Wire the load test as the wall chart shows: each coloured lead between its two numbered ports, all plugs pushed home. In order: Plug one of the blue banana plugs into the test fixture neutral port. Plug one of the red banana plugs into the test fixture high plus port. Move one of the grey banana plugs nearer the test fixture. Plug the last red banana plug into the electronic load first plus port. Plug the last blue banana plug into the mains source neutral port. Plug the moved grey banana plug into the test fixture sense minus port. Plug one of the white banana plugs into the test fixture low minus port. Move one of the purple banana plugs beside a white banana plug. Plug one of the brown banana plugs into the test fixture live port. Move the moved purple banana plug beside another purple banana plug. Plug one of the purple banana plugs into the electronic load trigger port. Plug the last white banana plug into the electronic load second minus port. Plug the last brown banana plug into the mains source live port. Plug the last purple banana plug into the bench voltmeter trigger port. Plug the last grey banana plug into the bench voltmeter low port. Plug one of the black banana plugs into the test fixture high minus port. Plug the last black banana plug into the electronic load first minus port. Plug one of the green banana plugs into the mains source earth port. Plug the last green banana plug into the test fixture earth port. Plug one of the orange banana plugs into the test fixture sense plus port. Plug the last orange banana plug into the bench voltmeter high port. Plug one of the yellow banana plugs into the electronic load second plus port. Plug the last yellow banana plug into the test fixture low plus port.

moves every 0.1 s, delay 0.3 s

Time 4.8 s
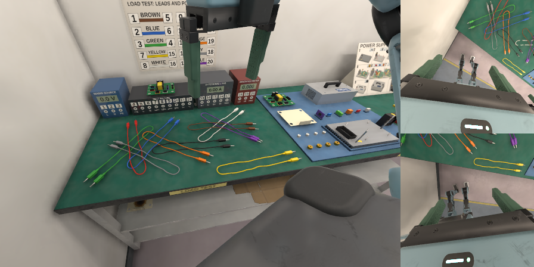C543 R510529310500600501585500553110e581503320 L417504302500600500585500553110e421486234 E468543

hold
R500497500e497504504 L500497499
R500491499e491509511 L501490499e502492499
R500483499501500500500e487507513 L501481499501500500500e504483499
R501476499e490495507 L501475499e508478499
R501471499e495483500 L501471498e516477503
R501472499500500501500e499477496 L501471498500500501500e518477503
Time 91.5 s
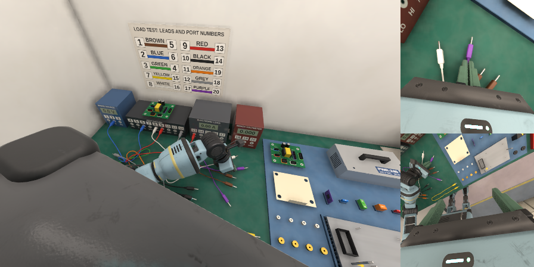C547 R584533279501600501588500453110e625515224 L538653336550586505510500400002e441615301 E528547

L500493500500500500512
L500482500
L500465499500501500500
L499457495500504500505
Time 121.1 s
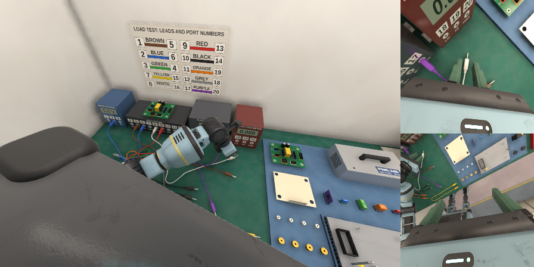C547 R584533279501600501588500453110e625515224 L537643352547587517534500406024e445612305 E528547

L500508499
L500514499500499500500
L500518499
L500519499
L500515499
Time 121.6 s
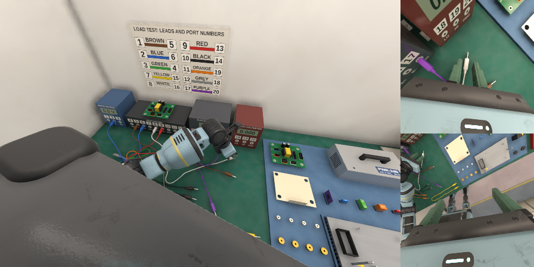C547 R584533279501600501588500453110e625515224 L537646351547587517534500406024e445612305 E528547

L500510500
L500506500
hold
L500502500499500500476
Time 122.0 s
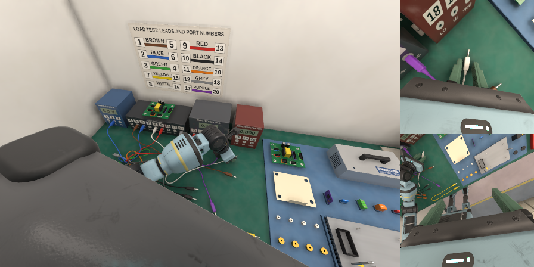C547 R584533279501600501588500453110e625515224 L537653351547587517535500406024e445614303 E528547

hold
hold
hold
hold
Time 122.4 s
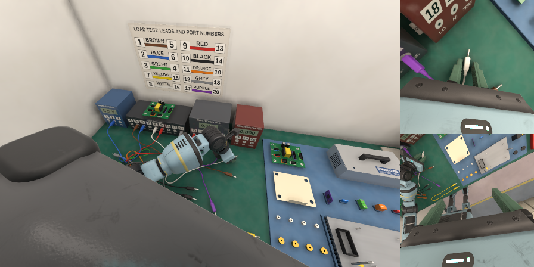C547 R584533279501600501588500453110e625515224 L538654351547586517534499406016e445614303 E528547

hold
L499494502501499501500
L498485503501497501500
L496471503500493500500
L492465504500487499500
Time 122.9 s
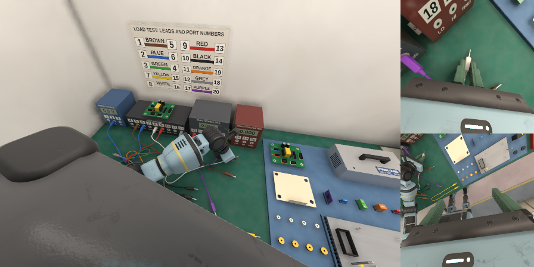C547 R584533279501600501588500453110e625515224 L538653351547587517535499406011e445614303 E528547

L485474508500480499500
L479489510500474500500
L477496511500472500500
L477497511501472499500
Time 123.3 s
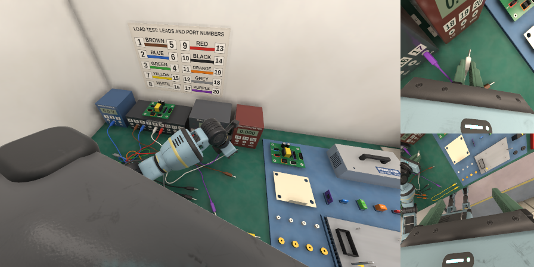C547 R584533279501600501588500453110e625515224 L534641353543586526552500414011e444614303 E528547

L476497512501471499500
L476498511501471500500
L477500511501472500500
L480506511500475500500
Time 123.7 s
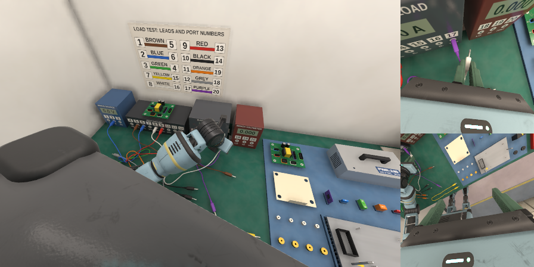C547 R584533279501600501588500453110e625515224 L525640357532586540579499439011e444616299 E528547

L487513511500483500500
L495517510501491501500
L499513508501496501500
L501505505500499500500
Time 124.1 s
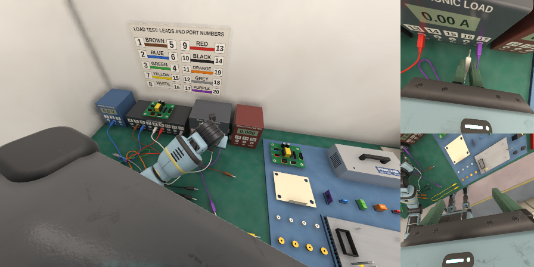C547 R584533279501600501588500453110e625515224 L516642363513586549597499475011e447618295 E528547

hold
hold
hold
hold
